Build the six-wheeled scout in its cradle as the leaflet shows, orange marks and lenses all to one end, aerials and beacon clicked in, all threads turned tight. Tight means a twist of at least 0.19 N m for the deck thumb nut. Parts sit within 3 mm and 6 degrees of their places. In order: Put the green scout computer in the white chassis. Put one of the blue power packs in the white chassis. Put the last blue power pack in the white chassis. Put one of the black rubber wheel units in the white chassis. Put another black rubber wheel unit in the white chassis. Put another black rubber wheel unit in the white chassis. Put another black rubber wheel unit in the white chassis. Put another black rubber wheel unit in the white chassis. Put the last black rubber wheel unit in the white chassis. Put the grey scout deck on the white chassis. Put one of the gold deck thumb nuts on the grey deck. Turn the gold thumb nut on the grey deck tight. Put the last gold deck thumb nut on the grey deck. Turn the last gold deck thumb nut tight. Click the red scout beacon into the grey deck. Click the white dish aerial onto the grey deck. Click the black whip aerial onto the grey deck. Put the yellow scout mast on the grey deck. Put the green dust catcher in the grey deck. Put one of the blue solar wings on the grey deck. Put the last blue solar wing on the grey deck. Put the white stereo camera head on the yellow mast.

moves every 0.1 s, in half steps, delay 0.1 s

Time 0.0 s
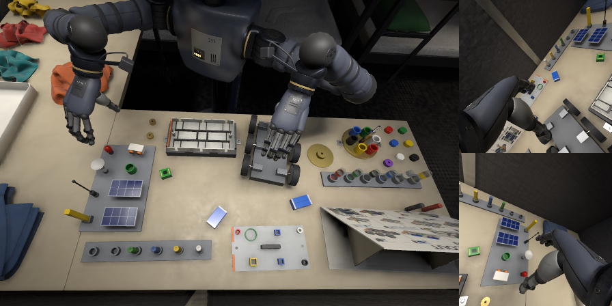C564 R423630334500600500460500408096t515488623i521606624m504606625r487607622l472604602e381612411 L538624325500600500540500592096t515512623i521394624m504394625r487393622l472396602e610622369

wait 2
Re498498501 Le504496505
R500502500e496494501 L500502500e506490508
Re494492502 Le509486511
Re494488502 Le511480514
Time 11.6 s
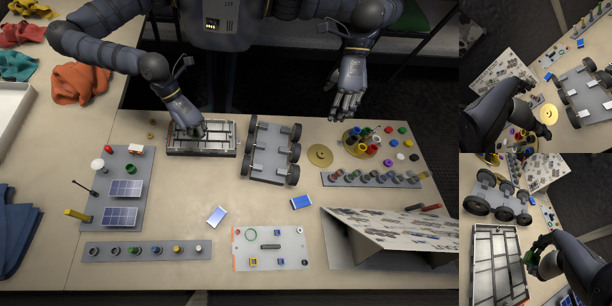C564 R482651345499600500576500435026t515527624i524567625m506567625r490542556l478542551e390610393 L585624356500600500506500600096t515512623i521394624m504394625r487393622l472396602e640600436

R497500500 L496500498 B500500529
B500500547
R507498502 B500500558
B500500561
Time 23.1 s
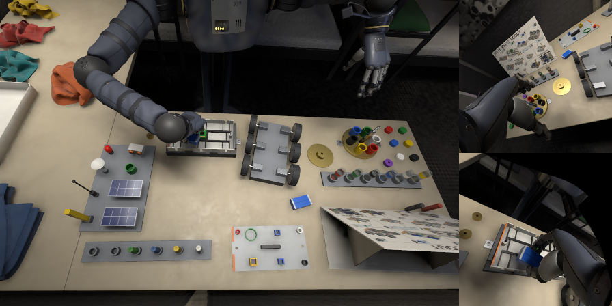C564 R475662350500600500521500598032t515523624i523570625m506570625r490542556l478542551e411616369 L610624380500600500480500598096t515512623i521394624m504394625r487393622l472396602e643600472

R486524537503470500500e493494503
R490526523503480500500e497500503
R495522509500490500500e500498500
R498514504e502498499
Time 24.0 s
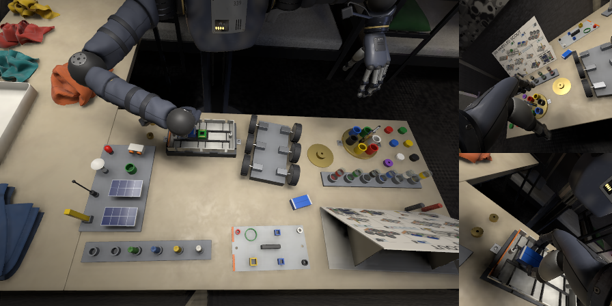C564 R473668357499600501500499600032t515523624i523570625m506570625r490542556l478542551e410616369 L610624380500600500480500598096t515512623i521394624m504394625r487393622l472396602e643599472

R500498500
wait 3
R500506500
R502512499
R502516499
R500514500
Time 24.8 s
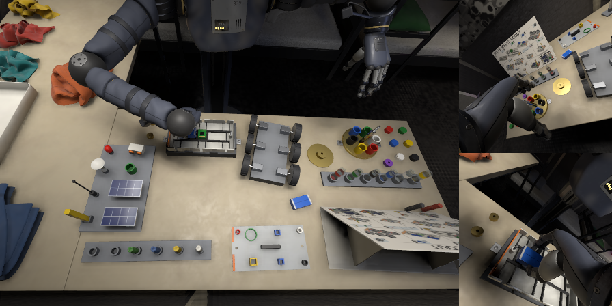C564 R473670357499600500500500600032t515523624i523570625m506570625r490542556l478542551e410617369 L610624380500600500480500598096t515512623i521394624m504394625r487393622l472396602e643599472

R498512501
R498510501t500510498i500494499m500496500r500501500
R501508502
hold
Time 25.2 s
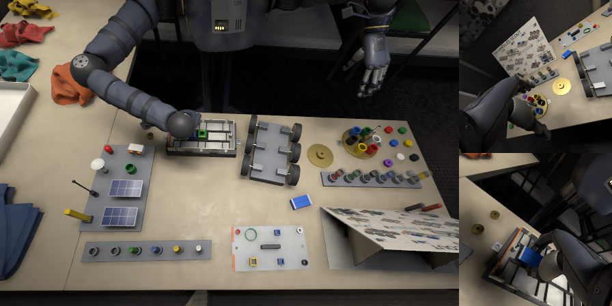C564 R473672357499600501500499600032t515523624i523570625m507570625r490543556l478542551e410618370 L610624380500600500480500598096t515512623i521394624m504394625r487393622l472396602e643599472

hold
hold
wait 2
Li501500500r500508501l500501501
Li502500500m501500500r500538496l502520507
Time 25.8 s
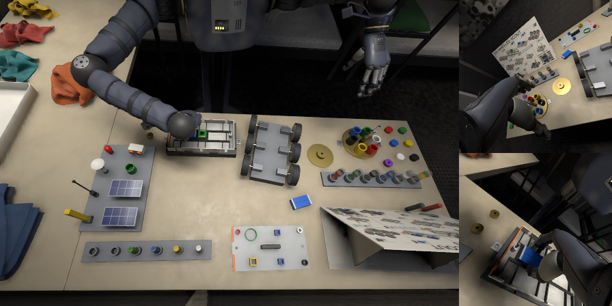C564 R473673357499600501500499600032t515523624i524570625m507570625r490543556l478542551e410618370 L610624380500600500480500598096t515512623i521394624m504394625r488395622l472396602e643599472

Li502500500m502500500r502563471l505552498
Lr502554450l507563471
Lr502527451l505542452
Lr501505473l502513461
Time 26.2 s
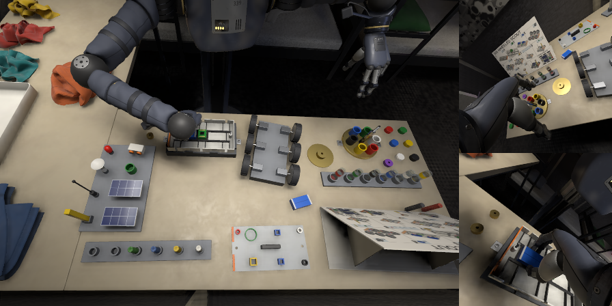C564 R473673357499600501500499600032t515523624i524570625m507570625r490543556l478542551e410618370 L610624380500600500480500598096t515512623i523394624m506394625r490460576l479462578e643599472

Ll500499482
Lr501500498l500499496
Rt500505499i500497499m500498499 L495504491t500492501i501511501m500508500r500500498l501500498
R500498500t500499500i500499500m500499500 L489510473t500488501i501515501m500512500
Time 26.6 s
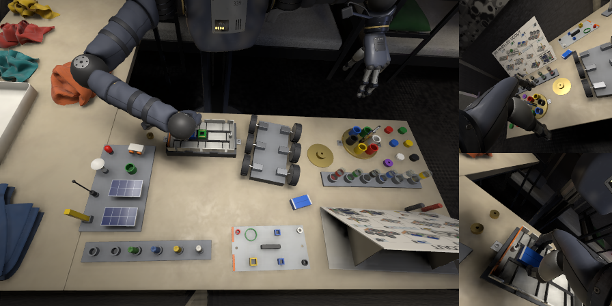C564 R473673357499600501500499600032t515523624i524570625m507570625r490543556l478542551e410618370 L610624380500600500480500598096t515511623i523397625m506395625r490460567l479461561e643599471

Rt500499500i500502500m500502500 L479520448500498500500t500488501i500513500m500512500
Rt500498500i500503500m500503500 L470530427t500488500i500511500m500512500
R499490498t500497500i500504500m500505500 L464536414500498500500t500487500i500512500m500512500
R499476498i500503500 L462538408t500487500i500511500m500512500
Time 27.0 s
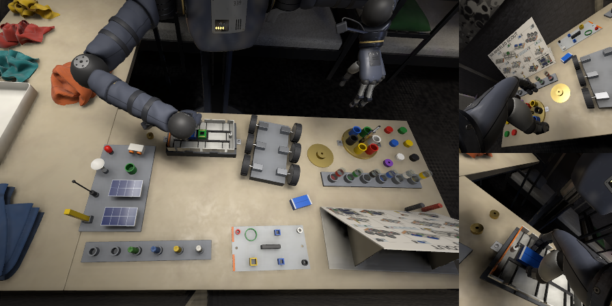C564 R473672357499600501500499600038t515520624i524573625m507573625r490543556l478542551e410617370 L604630365500600500479500598066t515494624i524415625m506412625r490460566l479461560e644600454

R490462510i500503500m500503500r500498503l500499503 L462538408499498498500t500495500i500505500m500506500
R471454531r500497504 L462540408t500496500i500502500m500505500
R450454556t500499500r500498507l501498506e441474535 L460540409500498500500t500502500m501500500e473508406
R431458573l500499503e420468554 L460540409t500490499i499506499m500506499r500499499l500500499
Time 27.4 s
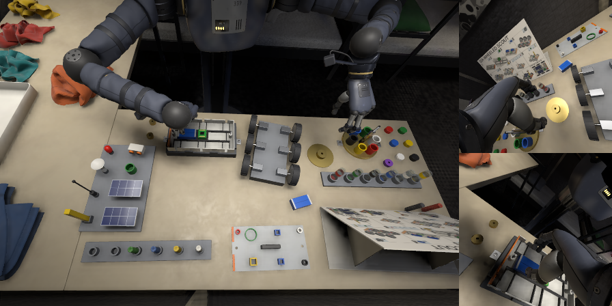C564 R467663363499600500500500600043t515518624i524576625m507576625r490540560l478541554e402613374 L596639344500600501478499598052t515487624i524421625m506419625r490460566l479461560e638602432

R423464583r500500504l500500503 L460540409497496500500t500498500i500501500m500502500r500499500l499500500
R423470583502498499500r500500502l500500502 L462544408t500489499i500505500m500506499r500500499l500500499
R434476574r500500502 L463548409t500502500i500497500m500499500r500500501l500500501
R446482561r500500502 L464550411499498498500i500498500l501500500
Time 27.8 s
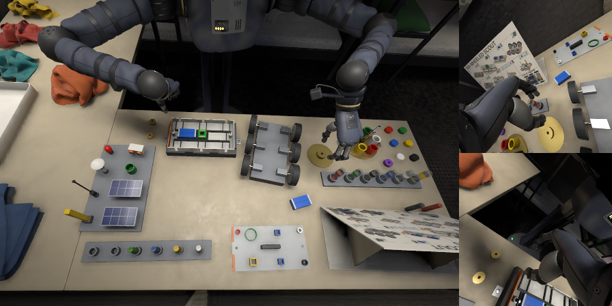C564 R451656380500600500499500600043t515518624i524576625m507576625r490540564l478540558e386608389 L587649324500600501476499597041t515480624i524425625m506424625r490460566l478461559e628606414

R461488544l501500501 L467552411
R474494528 L467552411497498500500e436518433
R486496514 L468556418
R494498505l500499501 L472556427497498500500
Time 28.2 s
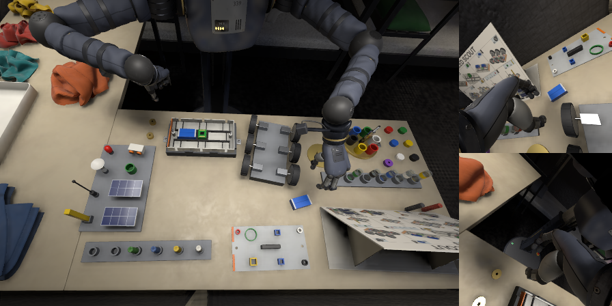C564 R445654387500600500499500600043t515518624i524576625m507576625r490540566l479540559e380606397 L579661306500600501475499597048t515484624i523422625m506422625r490460566l479461559e614611399

R498500501500500500500 L479552445
L486546460499498498500
L493538475
L497528490
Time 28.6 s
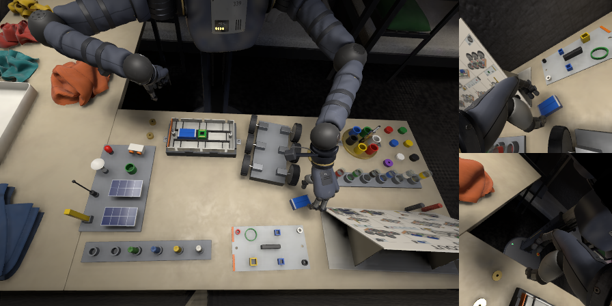C564 R445654387500600500499500600043t515518624i524576625m507576625r490540566l479539559e380606398 L575671296501600501474500597048t515484624i523422625m506422625r490460566l479461559e604616393

L500516497498500501500
hold
hold
hold
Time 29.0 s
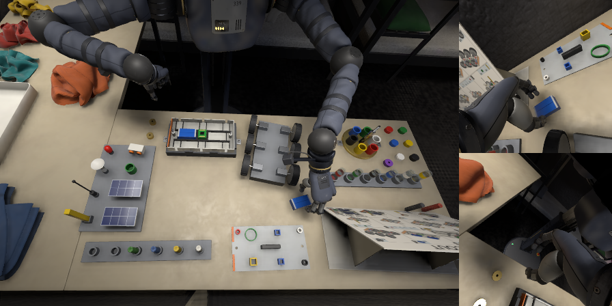C564 R445654387500600500499500600043t515518624i524576625m507576625r490540566l479539559e380606398 L575673296500600500474500597048t515484624i523422625m506422625r490460566l479461559e603617392

hold
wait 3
L497520500500498500500
L496540498500496500500t500496500i500504500m500504500
L497540500t500495500i500505500
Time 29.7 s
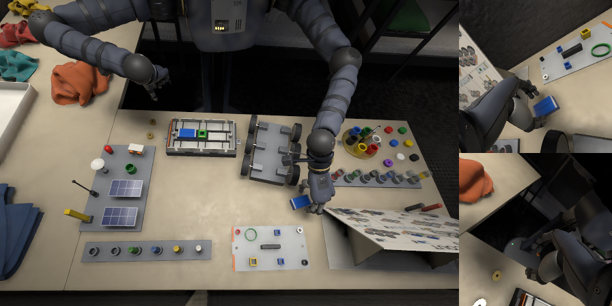C564 R445654388500600500499500600043t515518624i524576625m507576625r490540566l479539559e380606398 L575677296500600500473500596047t515484624i523423625m506422625r490460566l479461559e602620392

L500526500m500504500
L498514501t500496500i500504500m500504500
Lt500497500i500503500m500504500
Lt500499500i500501500m500501500r500500499
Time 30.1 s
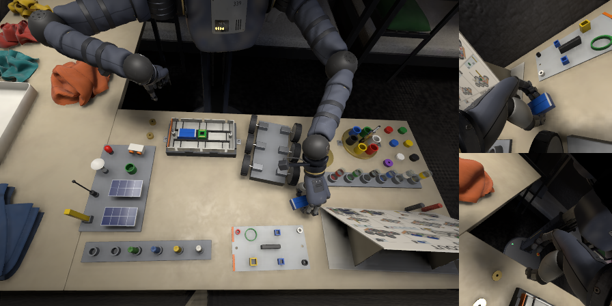C564 R445654387500600500499500600043t515518624i524576625m507576625r490540566l479539559e380606398 L575681296500600500472500596036t515479624i523428625m506428625r490460566l479461559e601621392

Lt500494499i500503499m500502499r500500497l500500498
Lt501490498i500505499m500504499
Lr500500497l501500497
L500494500t501490498i499505499m500505499r500500497
L500490500i499506499r500500497l501499497e503490500
L500488500r500500497e503486497
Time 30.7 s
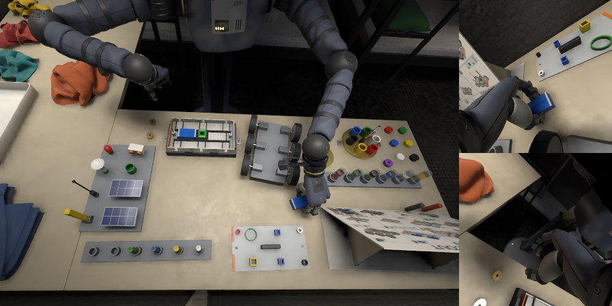C564 R445654387500600500499500600043t515518624i524576625m507576625r490540566l479539559e380606398 L574681295500600500472500596032t515476624i524429625m506429625r490460562l479461556e601621392

L500486500r500500497l500500498
Ll500500498
Lr500499497l500500498
L501498502
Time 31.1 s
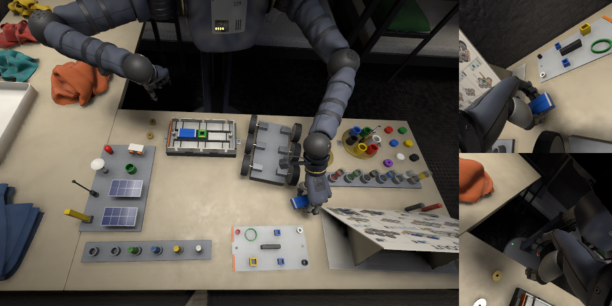C564 R445654387500600500499500600043t515518624i524576625m507576625r490540566l479539559e380607398 L574679295500600500472500596032t515477624i523430625m506429625r490460559l479460553e602619392

hold
L497496500r499499499l500499499
L480480498
L458462498500502500500
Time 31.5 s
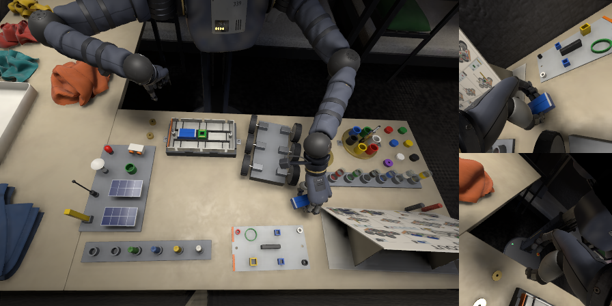C564 R445654387500600500499500600043t515518624i524576625m507576625r490540566l479539559e380607398 L574678295500600500472500596032t515477624i523430625m506429625r490459557l479460552e601619392

L423452503500506500500r500499499l500499499
L397450509500508500500
L383452517500508500500
L382458528500510500500e464476480
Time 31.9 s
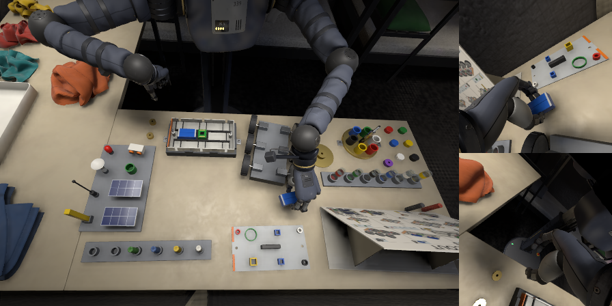C564 R445654387500600500499500600043t515518624i524576625m507576625r490540566l479539559e380607398 L559669296500600500476500597032t515477624i523430625m506429625r490458556l478458551e597616389

L384462541500510500500
L389464553500510500500
L393470565500510500500
L399474576500512500500
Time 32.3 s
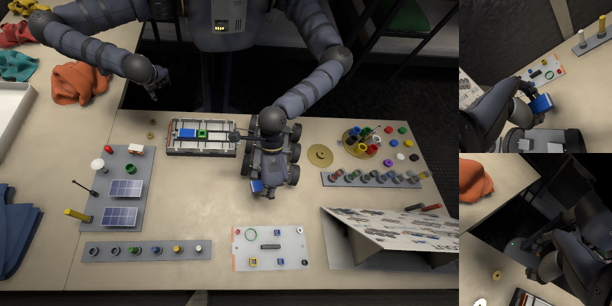C564 R445654387500600500499500600043t515518624i524576625m507576625r490540566l479539559e380606398 L531660307500600499484501599032t515477624i523430625m506429625r490458556l478458551e588612384

L408480587500512500500e481490492
L418486596500510500500e485490494
L429494606500510500500e486498496
L438502611501510502500e488506497
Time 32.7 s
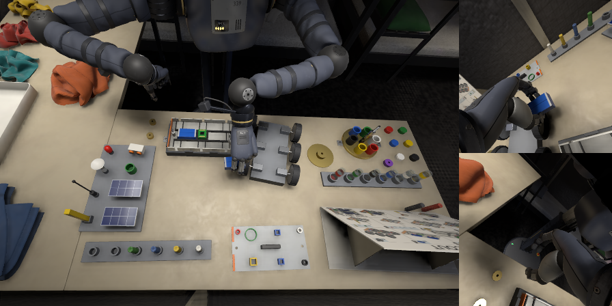C564 R445654387500600500499500600043t515518624i524576625m507576625r490540566l479539559e380606398 L511656326500600498492502600032t515477624i523430625m506429625r490458556l478458551e584610383

L452516613503510500500e489516499
L465528607502510499500e490522500
L478540587e494528502
L489546560501504502500e495528504
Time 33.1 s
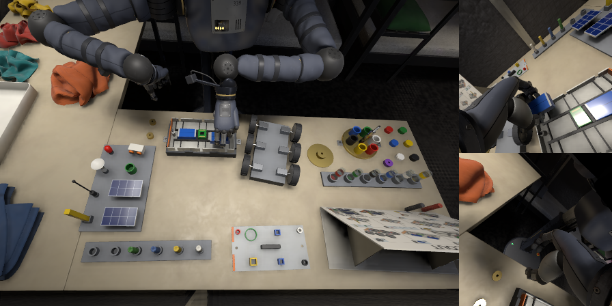C564 R445654387500600500499500600043t515518624i524576625m507576625r490540566l479539559e380606398 L502660350500600498499502600032t515477624i523430625m506429625r490458556l478458551e582615383

L495542532
L500528513
L500514503
hold
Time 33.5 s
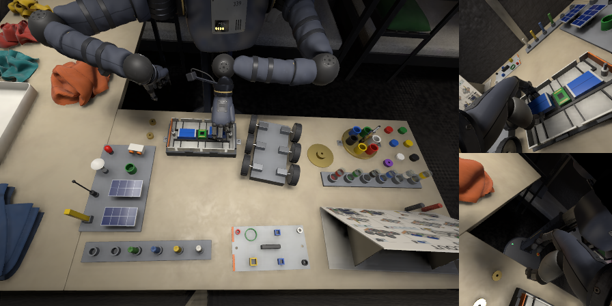C564 R445654387500600500499500600043t515518624i524576625m507576625r490540566l479539559e380606398 L501668356500600499500501600032t515477624i523430625m506429625r490458556l478458551e582619384

hold
hold
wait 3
L501504502
L501510502499500498500
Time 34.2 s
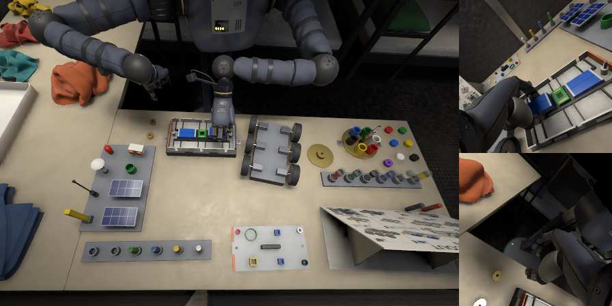C564 R445654387500600500499500600043t515518624i524576625m507576625r490540566l479539559e380606398 L501668356500600499500501600032t515477624i523430625m506429625r490458556l478458551e582619384

L501514502
L498514501
L500514500
L500510500
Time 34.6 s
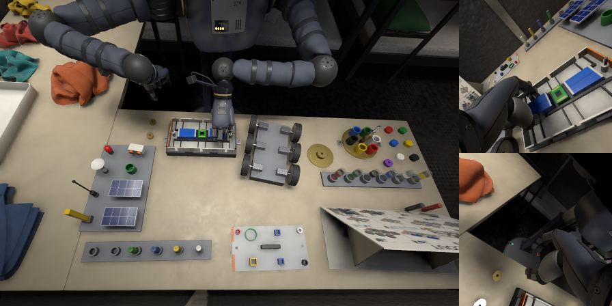C564 R445654387500600500499500600043t515518624i524576625m507576625r490540566l479539559e380606398 L501672356500600498500502600032t515477624i523430625m506429625r490458556l478458551e582621384

L500506500
hold
L501500502
hold
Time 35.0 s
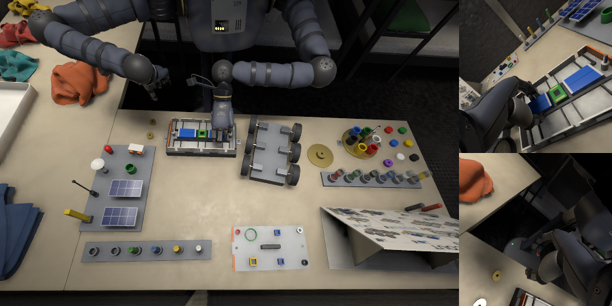C564 R445654387500600500499500600043t515518624i524576625m507576625r490540566l479539559e380606398 L501673356500600498500502600032t515476624i523430625m506429625r490458556l478458551e582621384

hold
Lt500493499i500504499m500503499r500499500
L500498500t500498500i500501500m500501500
Lt500501500i500499500m500499500r500501500
L500496500t500502500i500498500m500498500r500501500
L500482500t500503500i500497500m500497500
L504466499t500499500i500499500m500500501r500502510l501503509
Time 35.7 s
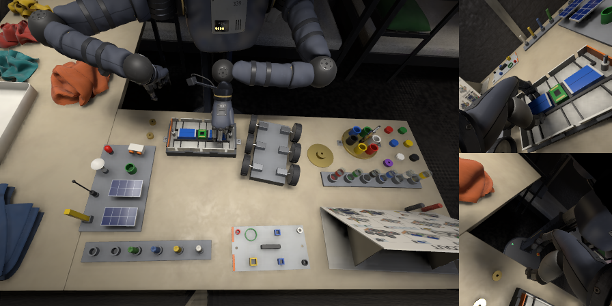C564 R445654387500600500499500600043t515518624i524576625m507576625r490540566l479539559e380606398 L501671356500600498500502600037t515479624i524428625m506427625r490458556l478458551e582620384

L526454494500504500500t500494500i500503500m500502500r500501509l501502508
L552450489502508499500t501490499i500505500m500505499r500500505l501501504e558464512
L585458481503512500500t500499500i500500501m500501500r500500503l500500502e589462528
L611470475501514502500t500503500i500499500e614472550
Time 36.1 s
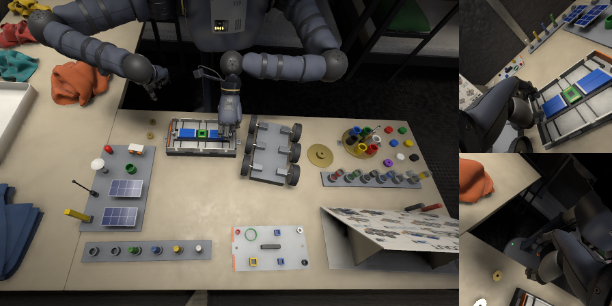C564 R444654387500600500499500600043t515518624i524576625m507576625r490540566l479539559e380606398 L511661354501600499506501600027t516472624i524430625m506430625r490460564l479461558e594614387

L617482473500516500500t499505501i500499500m500499501r500500502e613480561
L610490474502516499500l500500501e597482563
L591500479502512499500
L570506482500510500500
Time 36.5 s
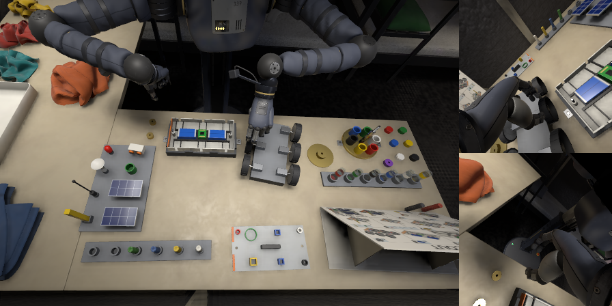C564 R445654387500600500499500600043t515518624i524576625m507576625r490540566l479539559e380606398 L535659348501600500517500599033t515477625i524429625m506429626r490460566l479461560e615610400

L545514489
L526514494500502500500
L510510497
R500500500
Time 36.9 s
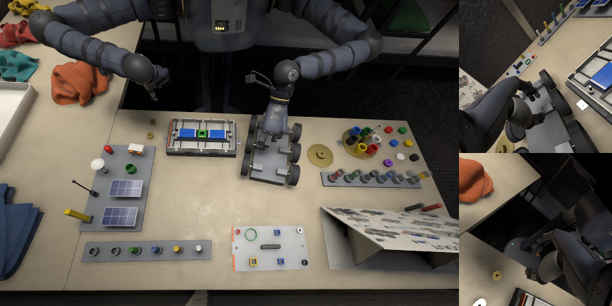C564 R445654387500600500499500600043t515518624i524576625m507576625r490540566l479539559e380606398 L542661346501600500520500598033t515477625i524429625m506429626r490460566l479461560e620611405

hold
hold
hold
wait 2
L498520501
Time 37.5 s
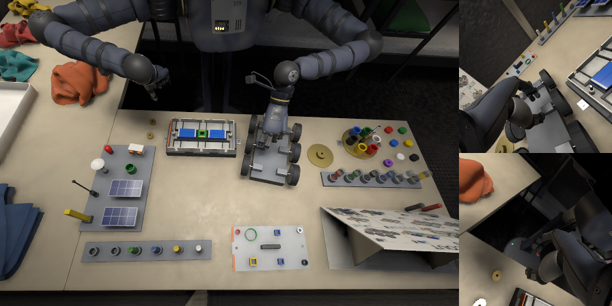C564 R445654387500600500499500600043t515518624i524576625m507576625r490540566l479539559e380607398 L542661346501600500519500598033t515477625i524429625m506429626r490460566l479461560e620611405

L500540500
L500546500501500502500
L502542499t500495500i500504500m500505500
L500532500t500494500i500505500
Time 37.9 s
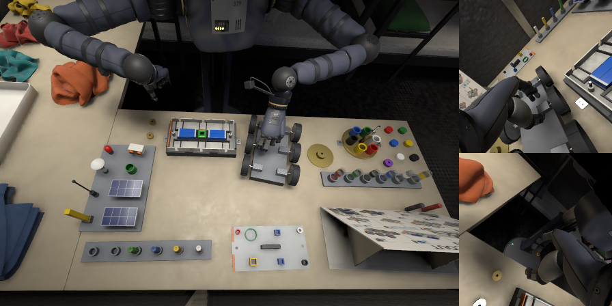C564 R445654387500600500499500600043t515518624i524576625m507576625r490540566l479539559e380607398 L542669346500600500519500598033t515477625i524429625m506429626r490460566l479461560e620616405

L500520503t500494500i500505500m500506500
L501508502t500495500i500505500m500504500
Lt500496499i500502500m500503499r500500499
L500500500t501492498i499503499m500504498r500500497l500500498
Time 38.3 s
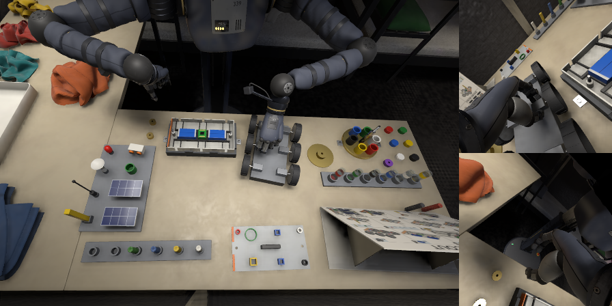C564 R445654387500600500499500600043t515518624i524576625m507576625r490540566l479539559e380607398 L542673346500600500520500598021t515471625i524435625m506435626r490460566l479461560e620618406

Lt501489497i499504499m500505498l501500497
Lr500500497
Lt501489497i500505498m500505498r500500497l501499497
L500496500i500506498m500506498r500500497
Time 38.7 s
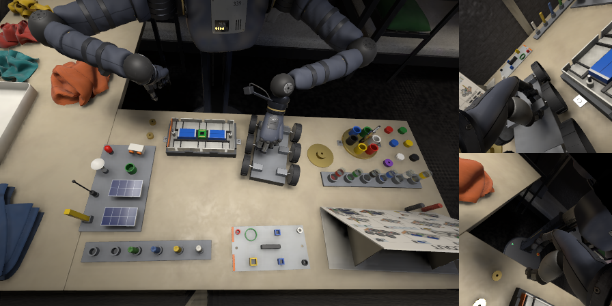C564 R445654387500600500499500600043t515518624i524576625m507576625r490540566l479539559e380607398 L542673346500600500519500598018t515469624i523436625m506436625r490460563l479461557e620618406

L500490500r500500497l500500498e500486497
L500484500r500500497l500500498
L500484500
L500490500i499505499r500499497l500499498
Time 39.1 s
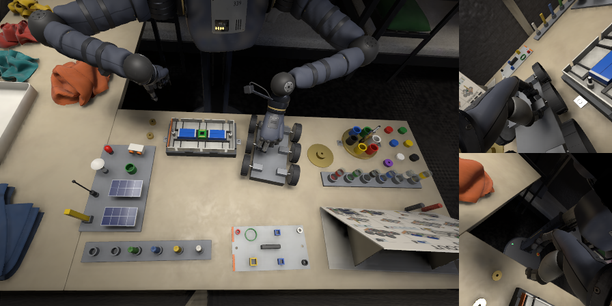C564 R445654387500600500499500600043t515518624i524576625m507576625r490540566l479539559e380606398 L542671346500600500519500598018t515469624i524436625m507437625r490460559l479460554e620616405

L500494500
hold
Lr499499499l500499499
L498494501
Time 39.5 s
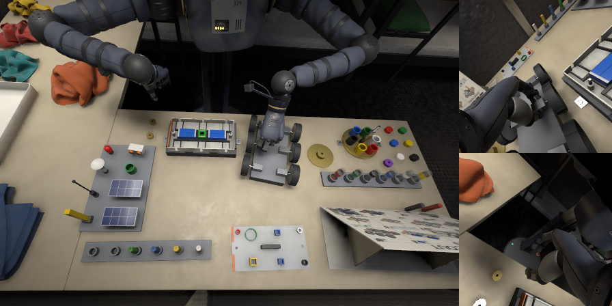C564 R445654387500600500499500600043t515518624i524576625m507576625r490540566l479539559e380606398 L542670346500600500519500598018t515469624i524436625m507437625r490459557l479459552e620615405

L497472503500504500500
L492446506500512500500r500498499l500499499
L478430515500528500500
L465430523501544502500
